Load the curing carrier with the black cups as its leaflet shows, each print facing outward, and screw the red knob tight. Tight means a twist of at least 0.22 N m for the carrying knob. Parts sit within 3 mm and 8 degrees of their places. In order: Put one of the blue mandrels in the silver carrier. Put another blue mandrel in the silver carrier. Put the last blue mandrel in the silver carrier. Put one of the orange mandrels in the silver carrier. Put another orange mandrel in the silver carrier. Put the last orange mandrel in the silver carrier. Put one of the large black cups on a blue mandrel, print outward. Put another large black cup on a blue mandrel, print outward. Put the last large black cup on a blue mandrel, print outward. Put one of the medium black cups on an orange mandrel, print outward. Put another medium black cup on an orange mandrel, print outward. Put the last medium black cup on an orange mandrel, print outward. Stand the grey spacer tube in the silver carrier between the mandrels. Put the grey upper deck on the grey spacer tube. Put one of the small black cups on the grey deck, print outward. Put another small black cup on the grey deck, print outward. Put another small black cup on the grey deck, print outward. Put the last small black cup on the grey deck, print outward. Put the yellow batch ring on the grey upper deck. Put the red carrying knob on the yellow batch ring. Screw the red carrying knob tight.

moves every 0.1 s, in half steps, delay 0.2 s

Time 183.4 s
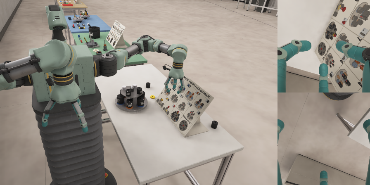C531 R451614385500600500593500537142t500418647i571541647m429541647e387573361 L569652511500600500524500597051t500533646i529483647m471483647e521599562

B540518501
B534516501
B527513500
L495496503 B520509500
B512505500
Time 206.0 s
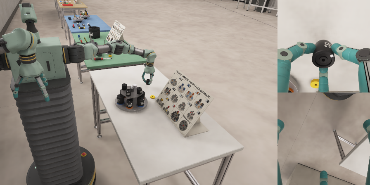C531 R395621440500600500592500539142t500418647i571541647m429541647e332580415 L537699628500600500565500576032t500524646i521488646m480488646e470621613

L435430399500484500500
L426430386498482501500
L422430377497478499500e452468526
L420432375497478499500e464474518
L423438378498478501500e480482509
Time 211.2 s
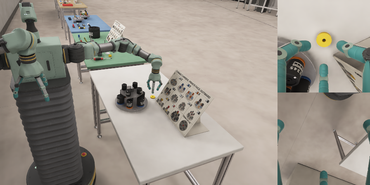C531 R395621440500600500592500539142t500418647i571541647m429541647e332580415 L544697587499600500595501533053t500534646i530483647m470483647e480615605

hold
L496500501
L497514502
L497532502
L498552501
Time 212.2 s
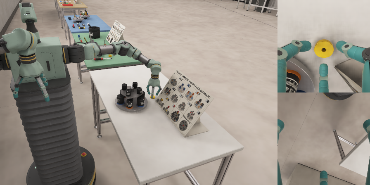C531 R396621440500600500592500539142t500418647i571541647m429541647e332580415 L544709587500600500595500533049t500533646i528484646m472484646e482621602

Li497502501m503502501
L498496501t500496500i496502500m504502500
L498484501t500495500i496503500m504502500
L498466501t500494500i495503500m505503500
L496442501t500496498i495503498m505503498
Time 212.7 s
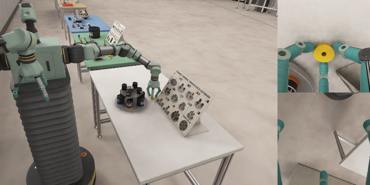C531 R395621440500600500592500539142t500418647i571541647m429541647e332580415 L544712587500600500595500532039t500528647i524486647m476486647e482622601

L494424502t500491496i487507494m513508494
L491406497t500485493i480512489m520512489e484460519
L485392496t500484493i480512489m520512489e482456523
Re506502501 L469382487500498500500e472450529
L451382478500496500500i481511490m519511490e462444533
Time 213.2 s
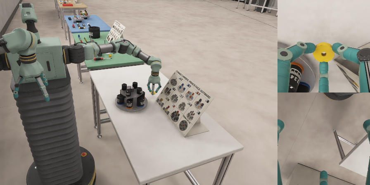C531 R395621440500600500592500539142t500418647i571541647m429541647e332580415 L544700587500600500595500532034t500525646i522487646m478488646e480616605

L422396462500496500500e454452539
L396412448500494500500e446460542
L375430439500494500500e440470544
L365446435498494501500
L366462437
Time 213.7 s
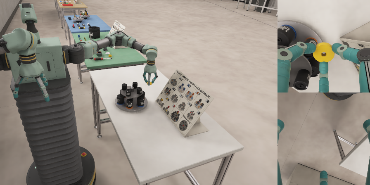C531 R396621440500600500592500539142t500418647i571541647m429541647e332580415 L532676581501600500594499535034t500525646i521487646m479488646e470605614

L377476442499496503500
L406494456e481506511
L438510470
L468514486
hold
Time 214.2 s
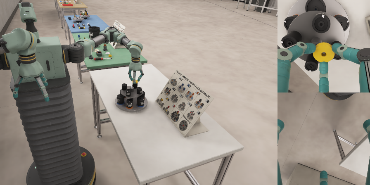C531 R395621440500600500592500539142t500418647i571541647m429541647e332580415 L506668568501600501592499538034t500525646i521487646m479488646e459601620

hold
hold
hold
hold
L497506499
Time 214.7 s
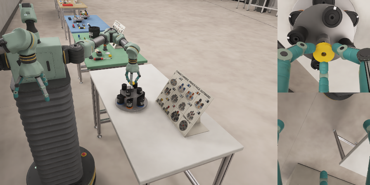C531 R396621440500600500592500539142t500418647i571541647m429541647e332580415 L502670566500600500592500538034t500525646i521487646m479488646e458603621

L497516499
L497516499
L497512502
L497514502
L496522501
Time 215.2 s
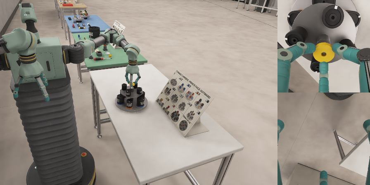C531 R396621440500600500592500539142t500418647i571541647m429541647e332580415 L502673565500600500592500538034t500525646i521487646m479488646e459604621

L497528499
L497528499t500488495i486509493m515508493
L498518501t500496498i495503498m505503498
Lt500501500i501500500m499500500
Lt500502500i501499500m498499500
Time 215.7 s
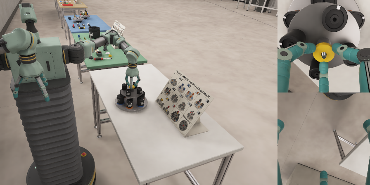C531 R395621440500600500592500539142t500418647i571541647m429541647e332580415 L502679565500600500592500538034t500525646i522488646m479488646e459606621

L497502502t500503500i502498500m497499500
Lm498499500
Lt500502500i502499500
Lm499499500
Lm499499500
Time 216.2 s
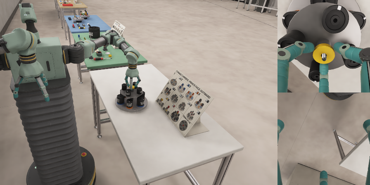C531 R396621440500600500592500539142t500418647i571541647m429541647e332580415 L502679566500600500592500538041t500529646i524486646m475486646e460607620

Li501500500
hold
hold
L498480501
L499462498t500502500i502499500m498499500
L499448488e507486495
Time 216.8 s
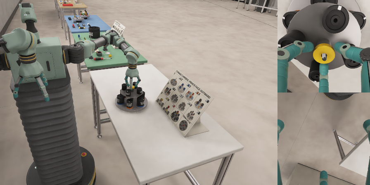C531 R395621440500600500592500539142t500418647i571541647m429541647e332580415 L502679566500600500592500538043t500530646i526485646m474486646e459606621

L502446472
L511458439m499499500
L517476413
L518492410
L513498428
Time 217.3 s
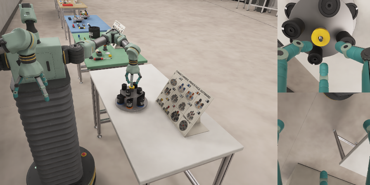C531 R395621440500600500592500539142t500418647i571541647m429541647e332580415 L503670559500600500592500538047t500532646i527484646m473484646e463604618

L506498459
hold
hold
hold
hold
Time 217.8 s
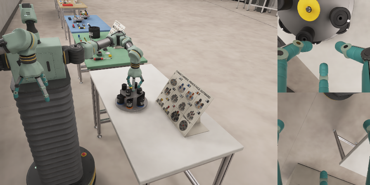C531 R396621440500600500592500539142t500418647i571541647m429541647e332580415 L506670547500600501592500538048t500532646i527484646m472484646e474604610

hold
B505505500
B513513500
B522522499
B530530499
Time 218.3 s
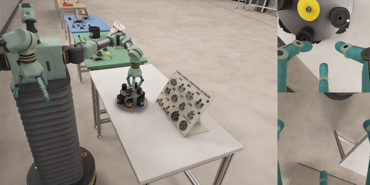C531 R396621440500600500592500539142t500418647i571541647m429541647e333580415 L507669547501600500592499538048t500532646i528484646m472484646e475604609

B537537499
B542542499
B544545499
B545545499
B543543499
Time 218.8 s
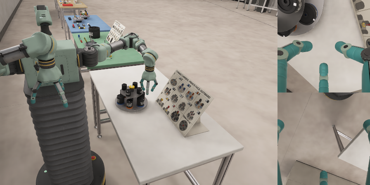C531 R422621429500600500592500538142t500418647i571541647m429541647e355580406 L533670535500600500593500538048t500532646i528484646m472484646e498604600

B540540499
B534534499
B527527499
B519519499
B510510499
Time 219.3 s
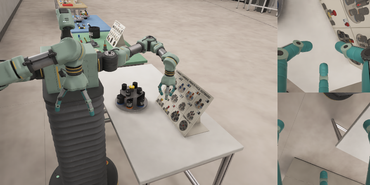C531 R450621418500600500592500538142t500418647i571541647m429541647e383580394 L561670524500600500593500538048t500532646i528484646m472484646e527604588

hold
hold
hold
hold
hold
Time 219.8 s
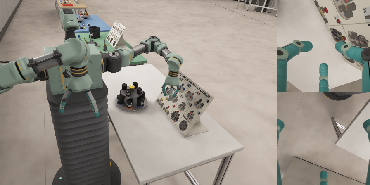C531 R452621416500600500593500538142t500418647i571541647m429541647e389580391 L564669522501600500593499537048t500532646i528484646m472484646e533604585

hold
hold
hold
hold
hold
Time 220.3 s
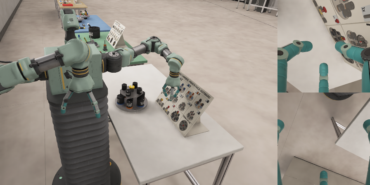C531 R454621416500600500593500538142t500418647i571541647m429541647e390580392 L565670521500600500593500537048t500532646i528484646m472484646e534604585

hold
L500496500
L498480501
L497458502
L495428503
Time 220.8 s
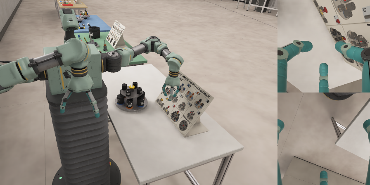C531 R454621416500600500593500538142t500418647i571541647m429541647e390580391 L565669522500600500593500537048t500532646i528484646m472484646e534604585

L497406502
L508390509e500462493
L527388518e500456490
L565412540e500460490
L598442561498502501500e504460485
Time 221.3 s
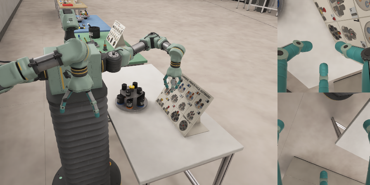C531 R453621416500600500593500538142t500418647i571541647m429541647e390580391 L566652522501600500593499537048t500532646i528484646m472484646e533599585

L622464578e512468479
L630472585500502500500e523472470
L631476584e535476456
L629478583e544482445
L619484576502502496500e551490437
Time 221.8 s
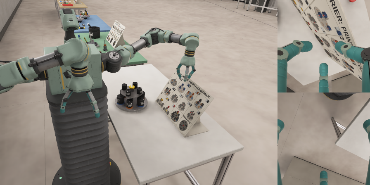C531 R454621416500600500593500538142t500418647i571541647m429541647e390580392 L590640537499600499593501536048t500532646i528484646m472484646e534590581

L610488570e557500428
L594512561e559518430
L578556553502502499500
L556596539
L534620525
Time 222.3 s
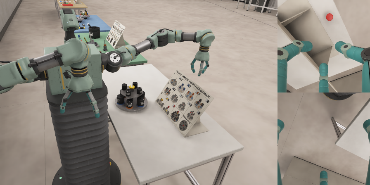C531 R453621416500600500593500538142t500418647i571541647m429541647e390580391 L615639552499600499593501536048t500532646i528484646m472484646e545588568

L516626513
L503626505
L497624502501502497500
L496622501
L496622501
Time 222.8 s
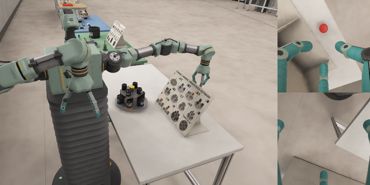C531 R454621416500600500593500538142t500418647i571541647m429541647e390580391 L621666557499600500594501535048t500532646i528484646m472484646e551601563

L497618499
L497606499
L497580502
L497552502
hold
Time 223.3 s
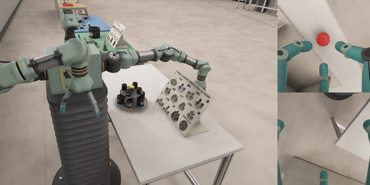C531 R454621416500600500593500538142t500418647i571541647m429541647e390580391 L621693556500600500594500534048t500532646i528484646m472484646e554610559

L496506501
hold
hold
hold
hold
hold
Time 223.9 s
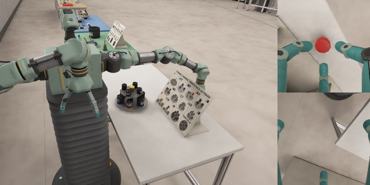C531 R453621416500600500593500538142t500418647i571541647m429541647e390580391 L621698557500600500594500534048t500532646i528484646m472484646e555613557

L493494500
hold
hold
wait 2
L496516501
L494536499t500498500i498501500m502501500
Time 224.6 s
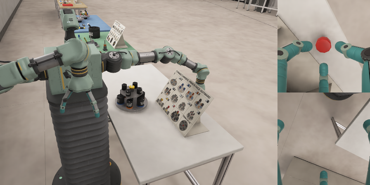C531 R453621416500600500593500538142t500418647i571541647m429541647e390580391 L621698557500600500594500534048t500532646i528484646m472484646e555613557

L496544501t500495499i493504498m506504498
L496538501500500500500t500498500i498501500m502501500
L496522501t500496501i497502501m503502501
Lt500497501i498501501m502501501
Lt500496500i497502500m503502500
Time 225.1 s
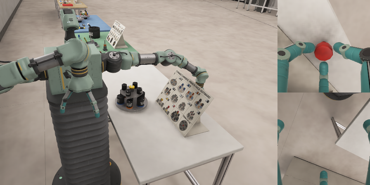C531 R454621416500600500593500538142t500418647i571541647m429541647e390580391 L621706556500600500594500534040t500528646i524486646m476486646e557616553

L496496501t500495500i495502500m504502500
Lt500495500i496502500m504502500
L496494501t500498500i496502500m504502500
L496478501t500496498i494504498m505503498
L494460499t500487494i484509492m515509492
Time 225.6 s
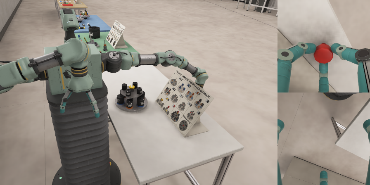C531 R453621416500600500593500538142t500418647i571541647m429541647e390580391 L621707557500600500594500534032t500523647i521488647m479488647e557617552

L496440501t500479490i476514485m524514485
L496424501t500478489i474515483m526515484
L496406501500498500500t500485493i481511489m519511490
L496392501500494500500i482510491m518510491
L496382501500488500500t500486494
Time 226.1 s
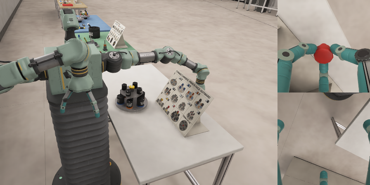C531 R454621416500600500593500538142t500418647i571541647m429541647e390580391 L621696556500600500594500534028t500522646i519489646m480489646e555613557

L496378501500480500500t500484493i480512489m520512489e487466519
L496378501500474500500t500482491i477514486m523513487e491470511
L496378501500466500500t500480490i475515484m525515485
L496378501498460501500
L496378501498454501500
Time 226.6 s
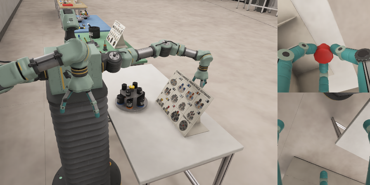C531 R453621416500600500593500538142t500418647i571541647m429541647e390580391 L621671556500600500589500546029t500522646i519489646m480489646e551604564

L490376500498450501500
L483376497500446500500
L462376495500444500500
L439386489500442500500e464444532
L412424486500444500500
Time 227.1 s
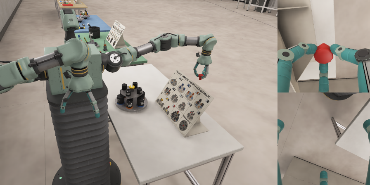C531 R454621416500600500593500538142t500418647i571541647m429541647e390580391 L620644556500600500566500575028t500522646i519489646m480489646e550593563

L394468481498446501500
L380504481498446501500
L365520477498442501500
L352528473498436501500e426546583
L343532470498432501500e429560576
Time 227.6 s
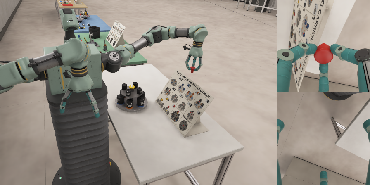C531 R453621416500600500593500538142t500418647i571541647m429541647e390580391 L599633552501600500529499596028t500522646i519489646m480489646e537586577

L340532470498432501500
L339532471498434504500
L344538472498442504500
L364552475498452504500e458574531
L391566480499466503500e468578524
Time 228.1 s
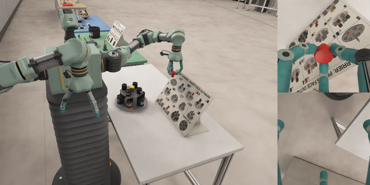C531 R453621416500600500593500538142t500418647i571541647m429541647e390580391 L566639546501600500478500598028t500522646i519489646m480489646e520598594

Re503502501 L435578487499478503500e480576514
L468580493498488501500
L489572498498494501500
L496554501
L497528499
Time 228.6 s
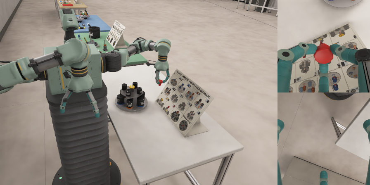C531 R453621416500600500593500538142t500418647i571541647m429541647e390580391 L548655542501600500457500591028t500522646i519489646m480489646e512614600

L497510499t500484492i479512488m521512488
Lt500486494i482510491m518510491
hold
hold
Lm518510490
hold
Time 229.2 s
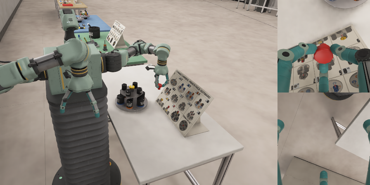C531 R453621416500600500593500538142t500418647i571541647m429541647e390581391 L548661542500600500457500590029t500522646i519489646m480489646e511618600

L498498504
hold
L498498504500498500500
hold
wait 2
B496497500
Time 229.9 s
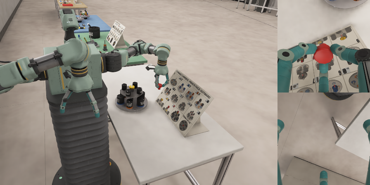C531 R453621416500600500593500538142t500418647i571541647m429541647e390581391 L548661543500600500456500590029t500522646i519489646m480489646e511618600

B488490500
B478480499
B468472499
B461465499
B456461499
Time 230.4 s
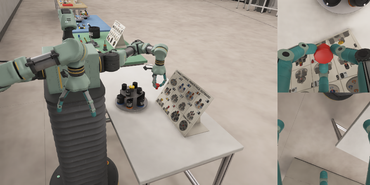C531 R447621419499600501593501538142t500418647i571541647m429541647e384581394 L542662546499600500457499590029t500522646i519489646m480489646e505618603

B454459499
L505500497 B455461499
B460465499
B467471499
B475478500
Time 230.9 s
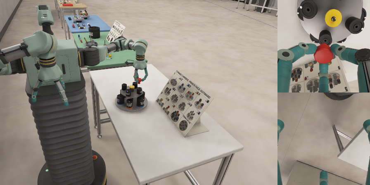C531 R416621434500600500593500537142t500418647i571541647m429541647e356580408 L512661560500600500457500590029t500522646i519489646m480489646e478618616

B485487500
hold
hold
hold
hold
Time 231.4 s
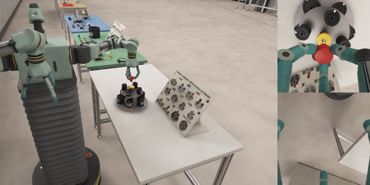C531 R405621440500600500593500537142t500418647i571541647m429541647e343581415 L501661566501600500457500590029t500522646i519489646m480489646e465618623

hold
hold
hold
hold
hold
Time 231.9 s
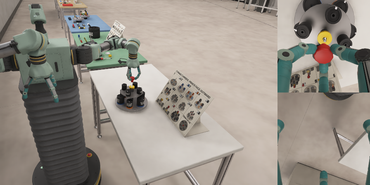C531 R406621439500600500593500537142t500418647i571541647m429541647e342581415 L502661565500600500457500590029t500522646i519489646m480489646e464618623

R500498500 L501514502
L499528506497500499500
L496534508
L495532506
L495528503
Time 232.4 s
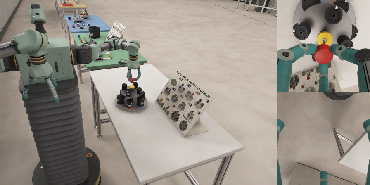C531 R406621439500600500593500537142t500418647i571541647m429541647e343580415 L502664565500600499457501590029t500522646i519489646m480489646e464619623

L498524501500508500500
L498516501500548500500
L498506501500592500500e503468501
L498500501500624500500t500485493i481512489m519511490
L499500503500636500500t500483492i478513487m522512488e502448503
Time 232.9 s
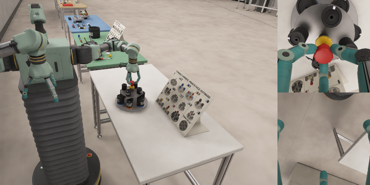C531 R406621439500600500593500537142t500418647i571541647m429541647e342580415 L502670566500600499472501596029t500522646i519489646m480489646e462622623

L499500503500638500500t500481491i476515485m525513486
L498500501500640500500t500480490i475515484m526514484e503452501
L500500500500640500500
L500500500500640500500
L500500500500638500500e505452497
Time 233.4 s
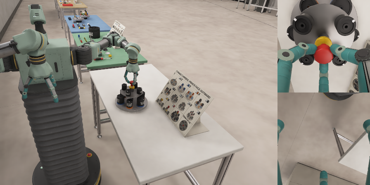C531 R406621439500600500593500537142t500418647i571541647m429541647e343581415 L502670566499600500567501574028t500521646i519489646m480489646e462611624

L500500500499638498500
L498500501500640500500e506458491
L498500501500640500500
L497500499500640500500e508458487
L497500499500638500500
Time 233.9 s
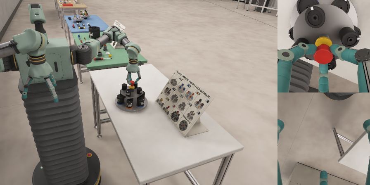C531 R406621439500600500593500537142t500418647i571541647m429541647e343580415 L502670566499600501597501477028t500521646i519488646m480489646e463600623

L497500499500638500500e506462488
L497500499500640500500
L497500499498640501500e505466489
L497500499498640501500
L497500499500638500500e503468491
